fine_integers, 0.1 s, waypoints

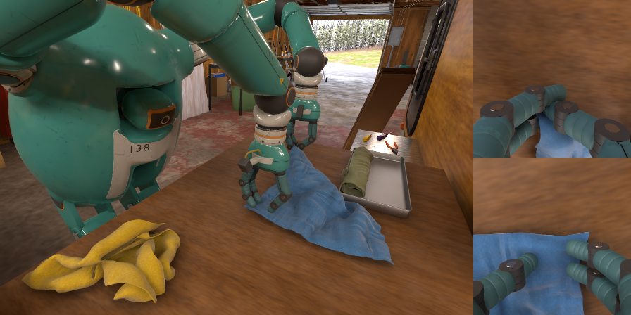R 432 36 820, -1 0 -100, -99 13 1, 25, tips 0 -22 145, 12 20 146, -12 20 147. L 418 280 866, 1 0 -100, 100 8 1, 0, tips 0 -2 143, 12 4 143, -12 -3 146. Base. Camera 618 -392 1138, -47 78 -41, 85 53 3
43153,3585,82015,20721,-23526,-30,2483,0,-2162,14548,1152,2024,14633,-1152,2038,14652,41836,28026,86562,21299,23029,124,0,0,-194,14281,1152,429,14342,-1151,-269,14586,0,0,0

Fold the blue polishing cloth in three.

43154,3582,81642,20626,-23602,-63,2538,0,-2251,14576,1152,2060,14643,-1152,2073,14662,41822,28047,86579,21312,23022,121,0,0,-2496,12600,1152,1940,13437,-1151,1904,13336,1,5,-1
